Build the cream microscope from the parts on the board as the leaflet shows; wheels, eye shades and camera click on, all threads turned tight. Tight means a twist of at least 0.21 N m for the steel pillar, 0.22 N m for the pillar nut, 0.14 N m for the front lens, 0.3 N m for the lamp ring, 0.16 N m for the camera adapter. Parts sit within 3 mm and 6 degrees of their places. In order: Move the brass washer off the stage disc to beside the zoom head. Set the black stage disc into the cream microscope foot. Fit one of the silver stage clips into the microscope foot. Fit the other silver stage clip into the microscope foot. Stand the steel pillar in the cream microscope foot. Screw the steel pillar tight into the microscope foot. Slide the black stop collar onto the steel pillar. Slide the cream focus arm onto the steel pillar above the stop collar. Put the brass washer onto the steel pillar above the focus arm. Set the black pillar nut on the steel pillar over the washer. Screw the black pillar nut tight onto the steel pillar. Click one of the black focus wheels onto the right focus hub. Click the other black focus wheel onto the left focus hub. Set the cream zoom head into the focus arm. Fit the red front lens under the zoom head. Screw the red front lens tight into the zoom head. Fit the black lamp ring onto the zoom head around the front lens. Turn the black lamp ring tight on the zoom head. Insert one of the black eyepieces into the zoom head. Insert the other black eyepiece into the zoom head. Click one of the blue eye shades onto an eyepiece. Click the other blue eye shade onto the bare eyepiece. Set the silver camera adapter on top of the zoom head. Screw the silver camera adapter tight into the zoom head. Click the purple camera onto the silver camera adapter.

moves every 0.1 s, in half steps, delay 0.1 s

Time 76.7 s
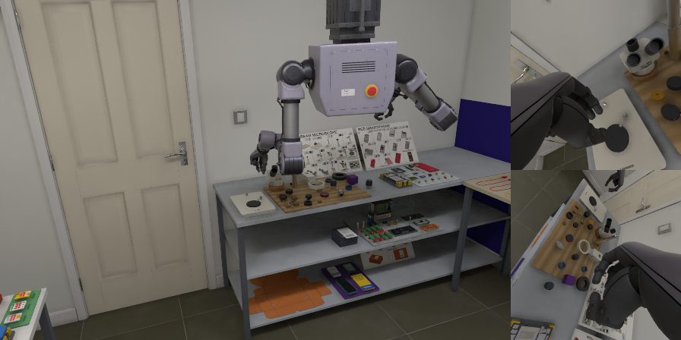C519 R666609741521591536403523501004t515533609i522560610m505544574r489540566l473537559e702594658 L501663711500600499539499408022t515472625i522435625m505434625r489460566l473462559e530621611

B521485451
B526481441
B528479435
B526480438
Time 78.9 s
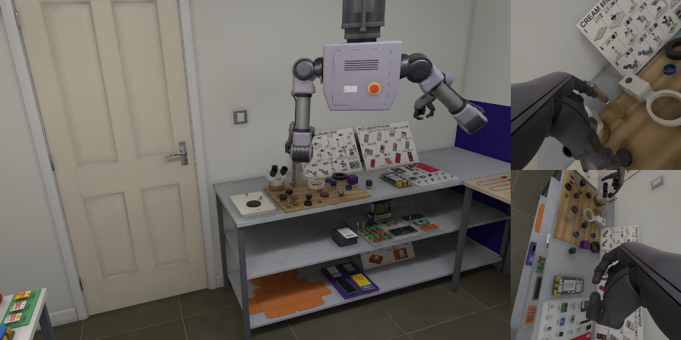C519 R713609731531591528407523530004t515533609i522560610m505544574r489540566l473537559e723594640 L547663752500600500509500400070t515511623i526395625m505456576r489460566l473462559e544621647

Lt500495501i500504501
L499506496500508500500t499489502i499507501
L498512489500520500500t499487502i499510501
L496522481500536500500t500487497i499510500
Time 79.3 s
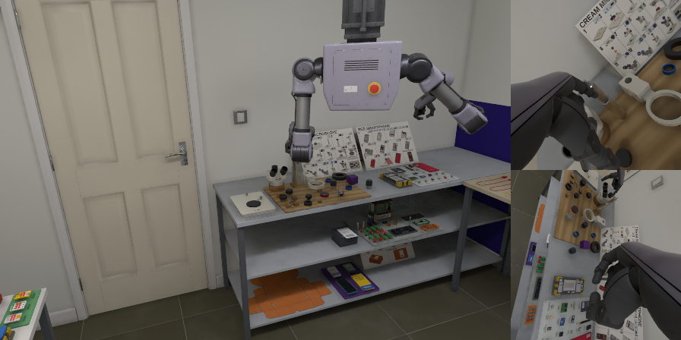C519 R713609731531591528407523530004t515533609i522560610m505544574r489540566l473537559e723594640 L547664751500600499505499400061t515505624i525401626m505456575r489460566l473462559e541621646

L497532477500552500500t500489493i499510497
L495536473500560500500t500490488i499510492
L494538470500562498500t500491486i499510488
L494538470498564498500t500490491i499510487
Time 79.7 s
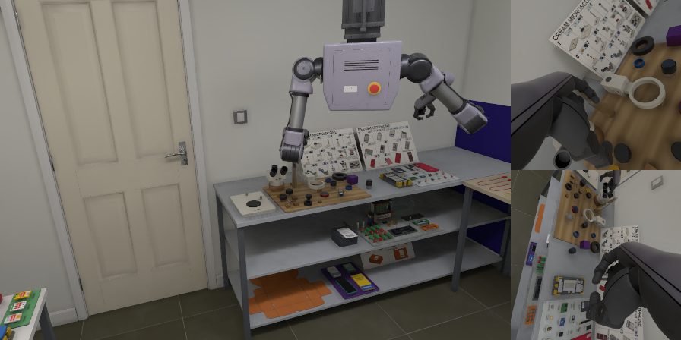C519 R713609731531591528407523530004t515533609i522560610m505544574r489540566l473537559e723593640 L546671746499600500466499406038t515490616i524415621m505456575r489460566l473462559e527618643

L495538473498564500500t500490495i499510491
L495538473500564498500t500489499i499510496
L496538471500564498500t500490499i499510499
L494538470498564500500t500489500i499510500
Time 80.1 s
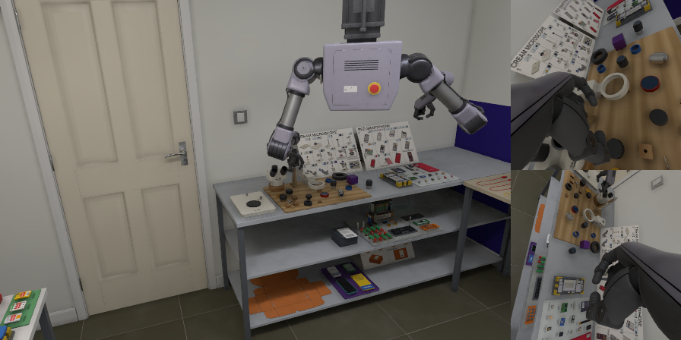C519 R713609731531591528407523530004t515533609i522560610m505544574r489540566l473537559e723594640 L545679740499600500426499432020t515477609i523428610m505456575r489460566l473462559e515615647

L496538471498566500500t500493500i499510500
L495536473498564498500i499505500
L496538471498564498500t500497500i499504500
L496538471500564498500t501505499i500503499m500500499
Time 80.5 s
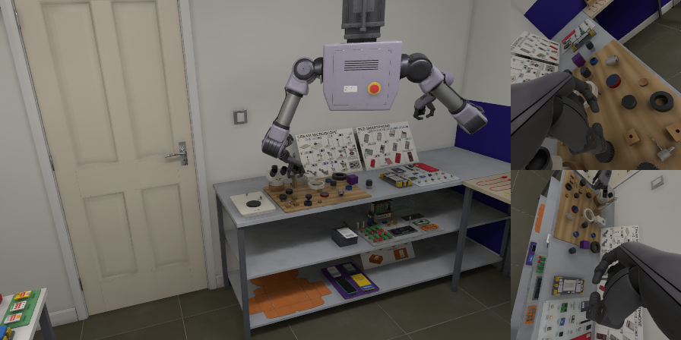C519 R713609731531591528407523530004t515533609i522560610m505544574r489540566l473537559e723594640 L544687733499600500403499475006t515468609i522438610m505456575r489460566l473462559e514615654

L496538471500564500500t500505500i500501500
L496538471498566500500t500501500
L497538473498564500500t500496500
L495538473498564500500t500498499i500502499
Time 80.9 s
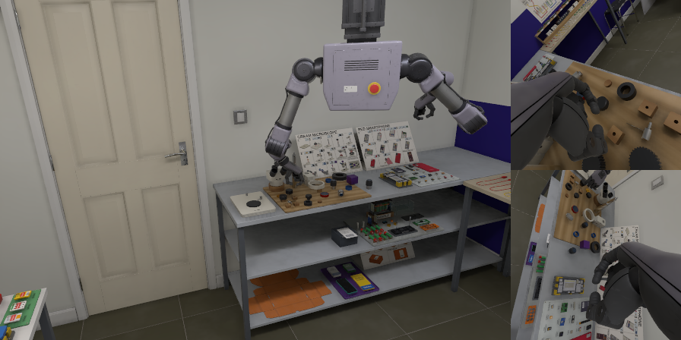C519 R713609731531591528407523530004t515533609i522560610m505544574r489540566l473537559e722594640 L543696727500600501403500523008t515471609i522440610m505456574r489460566l473462559e520618662

L495536473498560502500t501497498i500504498m500500499r500500499l500500499
L497528477500550502500t500498500i500500499m500500501r500501500l500501500
L499520484500536502500t500499501i500498501m500500501
L498512491498518502500t499499501m500500501r500500501
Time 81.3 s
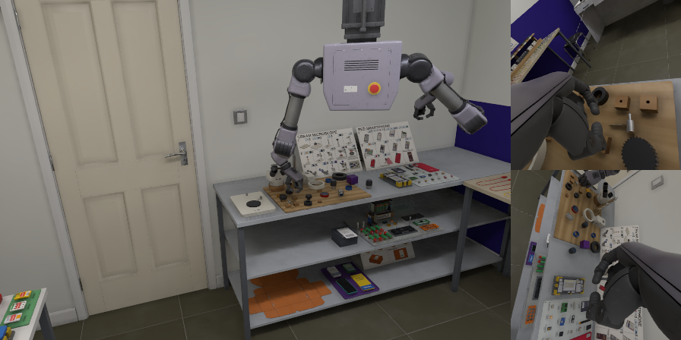C519 R713609731531591528407523530004t515533609i522560610m505544574r489540566l473537559e722594640 L543703721500600501420500560003t516468608i522442608m505456574r489460566l473462559e529620667

L500504498i500499501
hold
hold
L500512500
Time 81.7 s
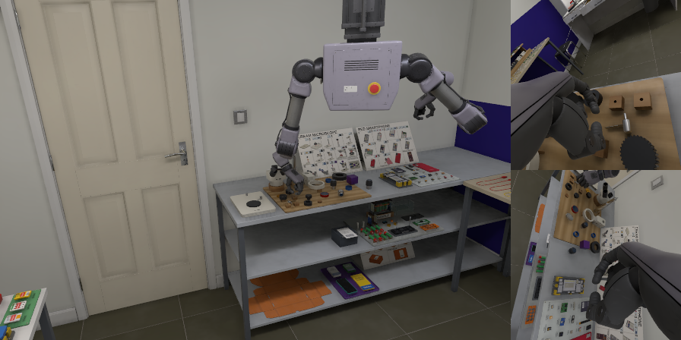C519 R713609731531591528407523530004t515533609i522560610m505544574r489540566l473537559e723594640 L543704721500600500423500563004t515467608i522440610m505456574r489460566l473463559e529620668

L500526502502498500500
L500536502
L498536500500498500500
L500532502
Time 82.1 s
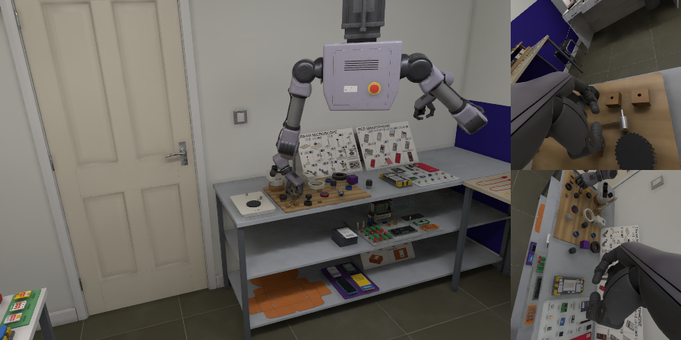C519 R713609731531591528407523530004t515533609i522560610m505544574r489540566l473537559e723594640 L542710721500600500422500562004t515467608i522440610m505456574r489460566l473463559e532620672

L500526500
L500514500
hold
hold
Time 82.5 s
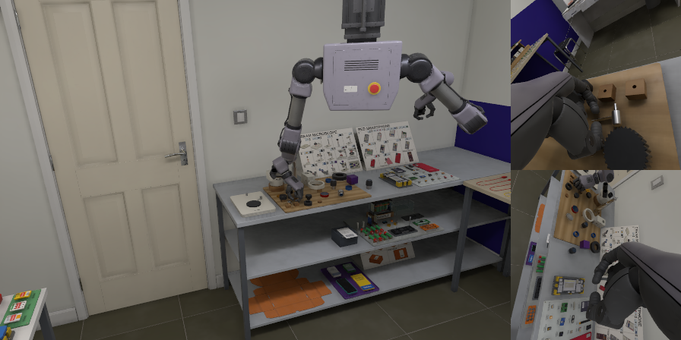C519 R713609731531591528407523530004t515533609i522560610m505544574r489540566l473537559e723594640 L542714721500600500422500562004t515467608i522440610m505456574r489460566l473463559e533620675

hold
L500504500
L502506500
L502508500
L500508500
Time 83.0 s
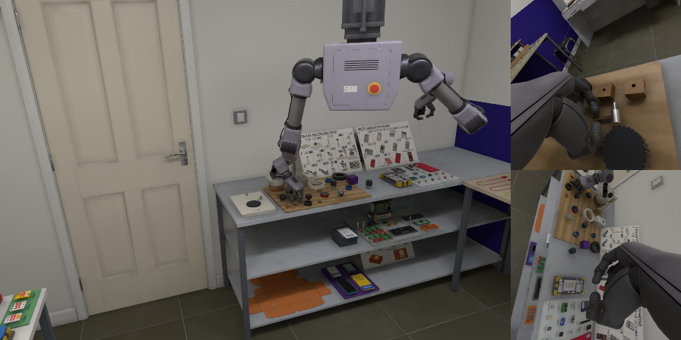C519 R713609731531591528407523530004t515533609i522560610m505544574r489540566l473537559e723594640 L542715721500600500422500562004t515467608i522440610m505456574r489460566l473463559e534619676

hold
L500500498
Lt500501501
hold
